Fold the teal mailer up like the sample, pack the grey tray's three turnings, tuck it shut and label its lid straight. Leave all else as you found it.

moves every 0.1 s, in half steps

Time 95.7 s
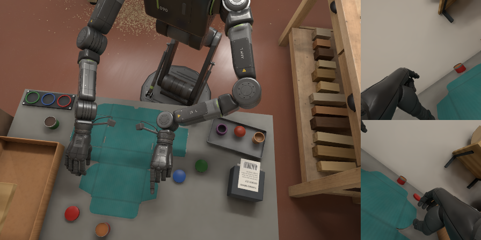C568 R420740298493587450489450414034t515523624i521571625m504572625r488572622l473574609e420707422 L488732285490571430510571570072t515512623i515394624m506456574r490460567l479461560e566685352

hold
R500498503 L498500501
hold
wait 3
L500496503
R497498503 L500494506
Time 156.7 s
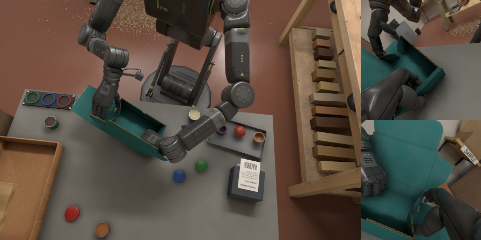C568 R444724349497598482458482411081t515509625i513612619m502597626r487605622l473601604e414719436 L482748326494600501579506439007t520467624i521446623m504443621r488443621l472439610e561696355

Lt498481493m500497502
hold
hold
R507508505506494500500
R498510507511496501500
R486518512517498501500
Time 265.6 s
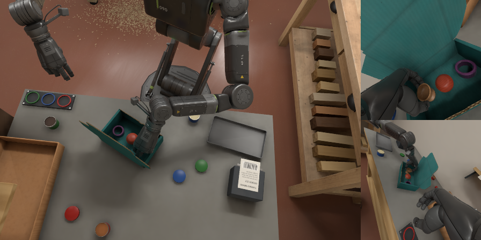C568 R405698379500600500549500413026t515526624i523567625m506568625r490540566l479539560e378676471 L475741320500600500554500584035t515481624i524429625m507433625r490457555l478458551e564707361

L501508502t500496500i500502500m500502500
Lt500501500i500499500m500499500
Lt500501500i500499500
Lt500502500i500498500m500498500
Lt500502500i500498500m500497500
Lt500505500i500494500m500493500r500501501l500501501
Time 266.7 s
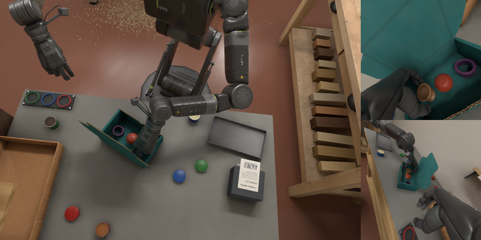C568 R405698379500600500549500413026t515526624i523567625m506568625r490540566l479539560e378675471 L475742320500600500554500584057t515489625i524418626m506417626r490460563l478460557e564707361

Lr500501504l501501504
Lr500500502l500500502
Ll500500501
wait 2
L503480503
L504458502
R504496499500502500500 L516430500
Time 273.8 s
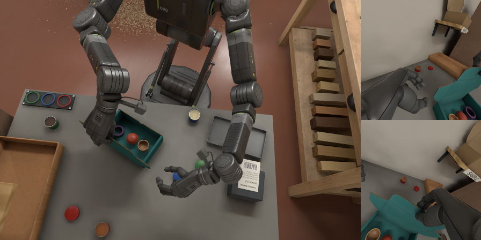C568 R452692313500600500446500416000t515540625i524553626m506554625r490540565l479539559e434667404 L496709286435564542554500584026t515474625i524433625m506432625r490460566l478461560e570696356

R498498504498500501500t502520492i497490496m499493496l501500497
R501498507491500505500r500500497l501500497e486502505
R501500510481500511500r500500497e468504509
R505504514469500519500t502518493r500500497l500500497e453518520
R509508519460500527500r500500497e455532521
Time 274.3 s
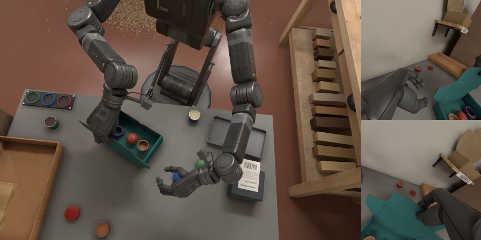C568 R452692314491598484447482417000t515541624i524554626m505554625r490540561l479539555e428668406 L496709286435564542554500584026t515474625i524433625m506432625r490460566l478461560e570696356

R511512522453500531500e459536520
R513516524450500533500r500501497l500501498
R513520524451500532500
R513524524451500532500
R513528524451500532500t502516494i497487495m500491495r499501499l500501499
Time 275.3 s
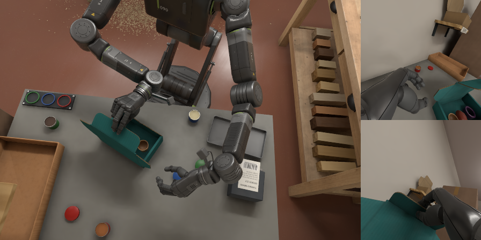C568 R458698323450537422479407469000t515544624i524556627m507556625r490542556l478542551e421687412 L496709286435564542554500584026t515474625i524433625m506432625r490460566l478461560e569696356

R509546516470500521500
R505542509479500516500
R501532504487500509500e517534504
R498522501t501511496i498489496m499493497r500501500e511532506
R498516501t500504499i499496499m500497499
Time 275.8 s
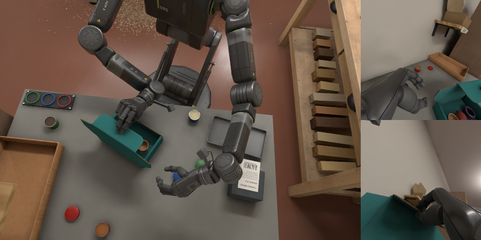C568 R459704325448520417488402484000t515542624i525556627m507557625r490543556l478542551e425695413 L496709286435564542554500584026t515474625i524433625m506432625r490460566l478461560e570696356

R499512498503502500500t500499500i499500500m500499500r500499500
Ri499500500m500500499r500499500
Rt500498500i499500499m500500499
Rt500498500i500500499m500500499
Rt500493500i499503498m500503499r500500501l500499501
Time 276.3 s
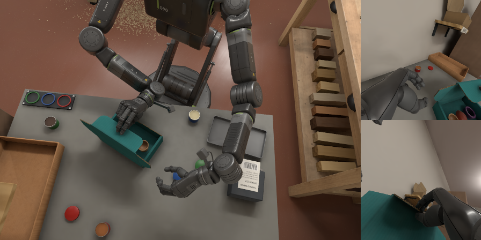C568 R459705324448520417489402484007t515539625i524561627m507561626r490542556l478542551e426696413 L496709286435564542554500584026t515474625i524433625m506432625r490460566l478461560e570696356

Rt500488500i499508498m499510499r500498503
Rt500488500i499509497m499512499r500499506l501498505
Ri500506498m499510499l501499504
Rm499506500r500500503l501498504
Ri500498499m499502500r500500502l500500504
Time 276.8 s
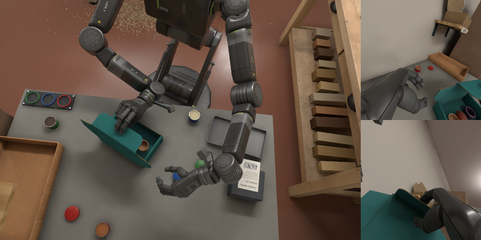C568 R459705324448520417489402483033t515527625i523574625m506575625r490540562l479539556e426696413 L496709286435564542554500584026t515474625i524433625m506432625r490460566l478461560e570696356

Ri500496500m500499501r500500502l500500504
Ri500494500m500496501r500500502
Ri500493500m501495501r500500502
Ri500492500m500495500r500500502
Ri500493499m500495499
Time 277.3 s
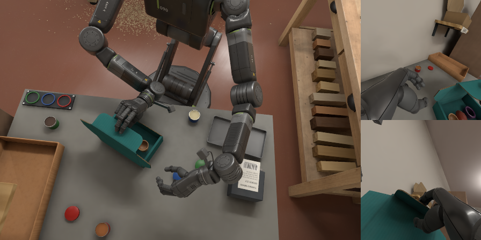C568 R459705324448520417488402483030t515526625i524570625m506571626r490540566l479539560e426696413 L496709286435564542554500584026t515474625i524433625m506432625r490460566l478461560e570696356

Ri500493499m500496499
R498500501i499493499
R504494510e498510507
R510486521e495520512
R516470539503500497500e486530520
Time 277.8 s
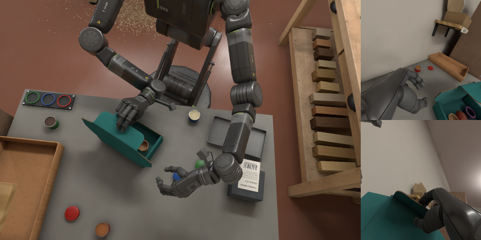C568 R461704327448521417488402483026t515526625i523566625m506568625r490540566l479539560e425698414 L496709286435564542554500584026t515474625i524433625m506432625r490460566l478461560e570696356

R516460555506498495500m500501500e477534528
R491458566512490484500m500499500e450528543
R459466568520482472500
R427478566530476461500i501500500
R412488563537472454500i501503501e386478594
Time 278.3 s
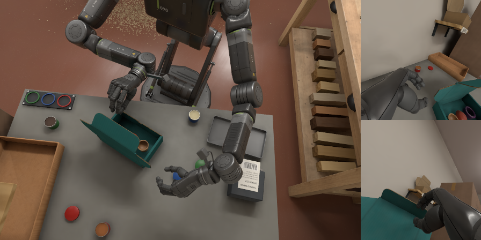C568 R453697342466545418471412463024t515526625i524563624m506567625r490540566l479539560e410703426 L496709286435564542554500584026t515474625i524433625m506432625r490460566l478461560e570696356

R404494563540470452500i500504501e380462612
R405494559537470452500e390448623
R408500546538472449500e406444627
R406508529535474446500e426442623
R408520501531478441500e452448595
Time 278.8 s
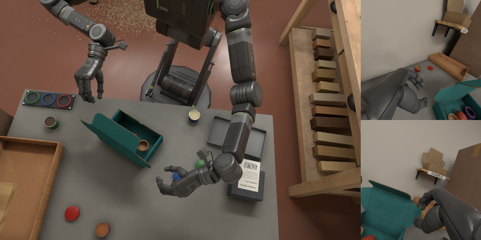C568 R432699353512574434453446430026t515526625i523567625m506567625r490540566l479539560e384691456 L496709286435564542554500584026t515474625i524433625m506432625r490460566l478461560e570696356

R410530475528484438500
R418532460527486439500
R422534459525488444500
R428532460522490446500
R430530463520492450500e505494475
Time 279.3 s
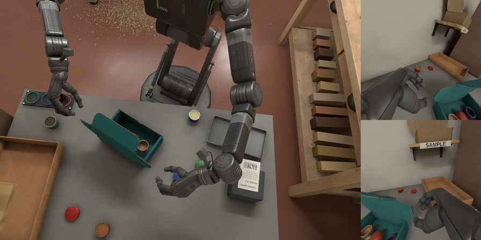C568 R413708344555570454445489417026t515526625i523567625m506567625r490540566l479539560e380682464 L496709286435564542554500584026t515474625i524433625m506432625r490460566l478461560e570696356

R448520471515494460500e510512472
R474512485
R495502497502498493500
hold
hold
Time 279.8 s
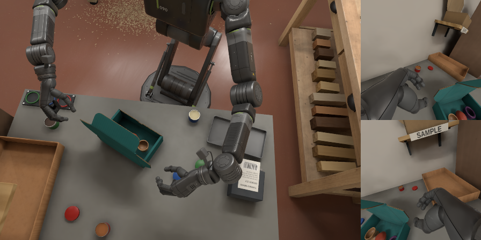C568 R408710341565564459446501416026t515526625i523567625m506567625r490540566l479539560e381684460 L496709286435564542554500584026t515474625i524433625m506432625r490460566l478461560e570696356

R503498503
R506498500 L507498505 B501500498
R513498499500498500500 L517498507500498500500 B503501494
R520498496500496500500 L529498512500494500500 B505502490
R527498495500494500500 L540500513500492500500 B506503486
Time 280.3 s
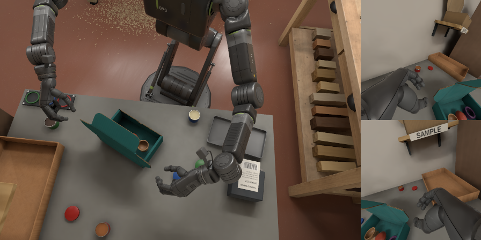C568 R408710341565564459446501416026t515526625i523567625m506567625r490540566l479539560e381684460 L496709286435564541553500585026t515474625i524433625m506432625r490460566l478461560e571697356

R533498492500492500500 L549500516500492500500 B508504483
R539498493500490500500 L554498519500492500500e561510518 B509504480
R539498493500490500500 L555496521500492500500 B510504479
R537498491500492500500 L554498522500492500500 B510504479
R536496493500492500500 L552496521500492500500 B509504479
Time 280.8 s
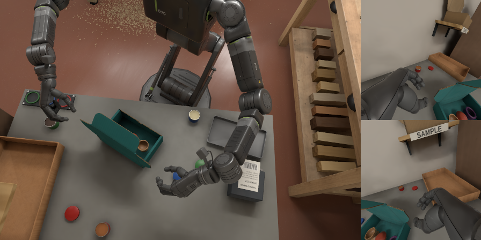C568 R408710341565564459446501416026t515526625i523567625m506567625r490540566l479539560e382685460 L496709286435564541553500585026t515474625i524433625m506432625r490460566l478461560e579701351

R533498495500492500500 L548498519500494500500 B508504482
R529498496500494500500 L541496517500494500500 B507503484
R521498497500496500500 L532496515500496500500 B506503488
R513498499500496500500 L519498510 B504502492
hold
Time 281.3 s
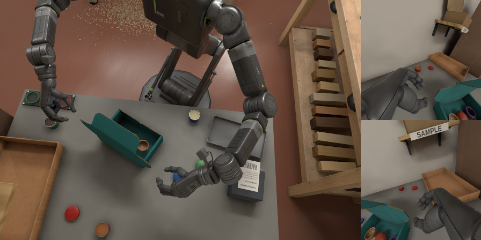C568 R408710341565564459446501416026t515526625i523567625m506567625r490540566l479539560e383686460 L496709286436564542554499584026t515474625i524433625m506432625r490460566l478461560e583701348

L501496504500500500500
hold
R500498503
hold
hold
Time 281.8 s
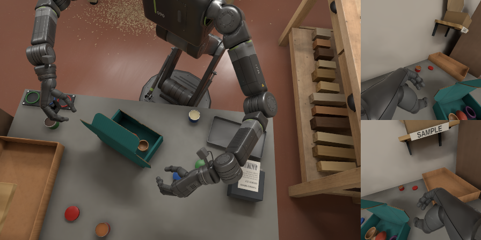C568 R408710341565564459446501416026t515526625i523567625m506567625r490540566l479539560e383686460 L496709286436564542554499584026t515474625i524433625m506432625r490460566l478461560e583701348

R500498503 Le504492499
Le513480497
Le520468496
Le522464494
Le519464494
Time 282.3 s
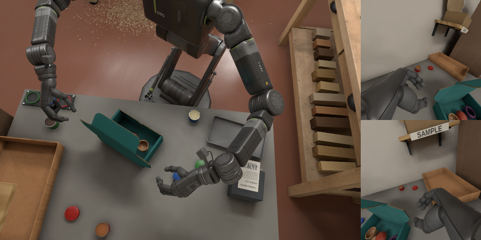C568 R408710341565564459446501416026t515526625i523567625m506567625r490540566l479539560e383686460 L496709286436564542554499584026t515474625i524433625m506432625r490460566l478461560e587696347

Le514470495
hold
hold
hold
R509496498498500501500 L489498509498500501500
R520496493495502504500 L476500518497500503500
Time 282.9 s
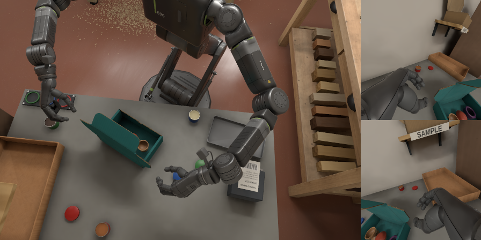C568 R409710341565564459446501416026t515526625i523567625m506567625r490540566l479539560e383686460 L496709286435564541554500584026t515474625i524433625m506432625r490460566l478461560e589692347

R537496484 L461500529496502501500
R547498478497500503500 L451500535496502501500
R554498474 L448498538
R551500474 L451498535
R543498479 L460498530
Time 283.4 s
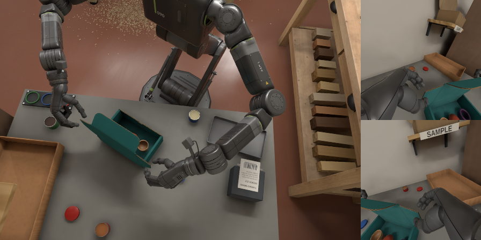C568 R420709335564564458446498416026t515526625i523567625m506567625r490540566l479539560e385687453 L485710294435565540555502584026t515474625i524433625m506432625r490460566l478461560e587694346

R531498484t500504500i500497500m500498500 L470496523t500496500i500502500m500503500
R518498493t500506500i500495500m500496500 L483496514t500494500i500505500m500505500
Rt500506500m500496500 L492496507t500494500m500505500
Rt500505500i500495500m500496500 L498498504t500495500i500505500m500505500
Rt500505500i500495500m500496500 Lt500495500i500505500m500505500
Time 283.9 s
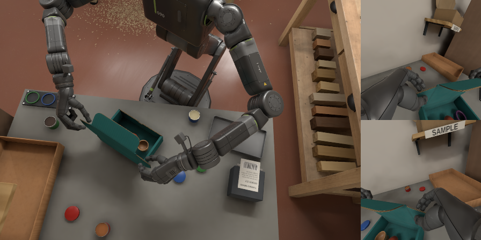C568 R424709332564565458446498416015t515532625i523562625m506563625r490540566l479539560e387688450 L480709296435565540555502584014t515468625i524438625m506438626r490460566l478461560e585695346

Rt500505500i500495500m500495500 Lt500495500i500505500m500506500
Rt500505500i500495500m500495500 Lt500495500i500505500m500506500
Rt500505500i500495500m500495500 Lt500495500i500505500m500506500
Rt500505500i500494500m500495500 Lt500495500i500505500m500506500
Rt500505500i500495500m500495500 Lt500495500i500505500
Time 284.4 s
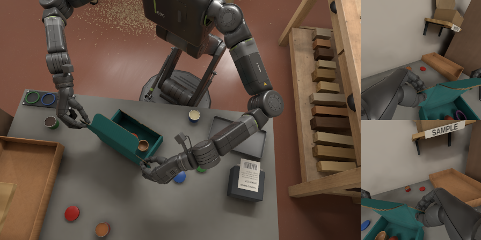C568 R424709332564564458446498416001t515539625i524555626m506555625r490540566l479539560e387688450 L480710296435564540555502584001t515462625i524445626m507446626r490460566l478461560e585695346

Rt500501499i500499499m500495500 Lt500495498i499502499m500502498r500500499l501500499
R501498502t500508497i499496498m500499499 Lt501489496i498503498m499504497r500500497l501500497
Rt501514495i499494497m500497497r500500497l500500498 Lt501484493i498505497m499506496
Rt501518493i498492497m499496496l501500497 Lt501486494r500500497l501500497
R500498503500502500500m499494497r500500497 L500496503500498500500t501486494i499507497m499508496r500500497l501500497
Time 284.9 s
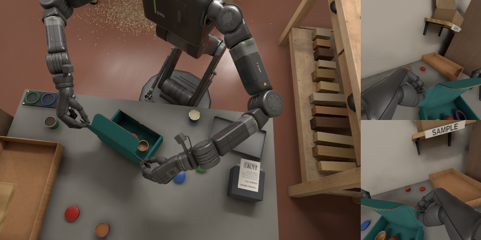C568 R424710332564564458446498416000t515540625i524554626m506554625r490540564l479539558e387688450 L480710296435565540555502584000t515460624i523446625m506446625r490460563l479461557e585695346

R502498506499508498500t501516494r500500497l501501497 L501496504500492500500t501486495r500500497e513490502
R505498509500518500500t502515495i498491497r500500497 L504498507500482500500i499507498r500500497l500500498
R509500513500530500500r500500497l500500498 L505500512500468500500i499506498r500500497l500500498
R510500515500542500500r500500497l500500498 L506500516500458500500
R513502515499548498500 L507502520501452502500r500499497l500499498
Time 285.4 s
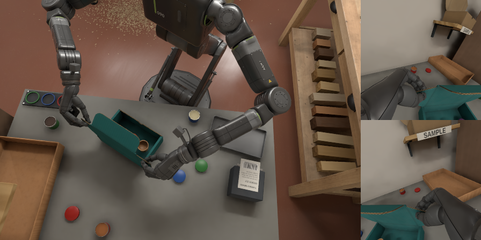C568 R425710334555564446431498428000t515541625i524553626m506555625r490540560l479540554e388692451 L481710298429565527537502593000t515460624i524447625m505446625r490460559l479461553e591691348

R513502515499550498500r500501497l500501498e521536482 L504504520501452502500
R515504514497550500500e525532470 L503504521501450502500
R517504514497550500500e532530461 L501504523500450503500
R523504514497552500500i499493497m500491495r499501499l500501498e540534452 L501504528500448503500t503486495m500511495r499499499l500499499
R529504515497550500500e548530445 L498504531498448504500
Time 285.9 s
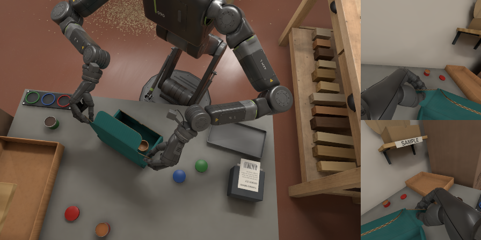C568 R428710336527562426407497464000t514542624i524552626m506557626r490541557l479541552e395700444 L483710301422563495496503600000t514459624i524448625m506444626r490459557l479459552e593696351

R536506517493548501500t504514495m499488494r499501499e554532440 L496506538497450505500
R544508517491548502500e562532438 L493508546495452510500r500498499
R553512515487546503500e572534437 L489512555492454512500
R559516512484540506500e575530443 L486516557488458513500
R556524515478530508500i496489496m499491496r500501500 L488524556483468517500
